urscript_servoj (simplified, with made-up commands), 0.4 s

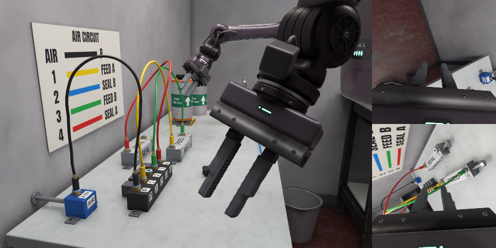R joints 101 100 -102 84 -60 41 -41, 456 -515 204, 53 55 -64, -57 -33 -76, 27. L joints 127 52 -128 132 -69 -21 -145, 468 232 191, 51 13 -85, 69 -65 32, 27. Torso joints 744. Base. Camera 532 527 356, -7 -96 -26, -100 8 -1
right: servoj([1.7687, 1.7475, -1.7881, 1.4683, -1.0416, 0.7162, -0.7126])
right: rq_move(192)
left: servoj([2.2215, 0.9107, -2.2357, 2.3046, -1.2042, -0.3587, -2.5262])
left: rq_move(192)
set_torso([0.744])
set_base([0.000, 0.000, 0.0000])

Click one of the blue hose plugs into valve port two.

right: servoj([1.7612, 1.9156, -1.7721, 1.6315, -1.0922, 0.6752, -1.0600])
left: servoj([2.2208, 0.9104, -2.2359, 2.3034, -1.2034, -0.3588, -2.5273])
set_base([0.000, 0.000, 0.0005])
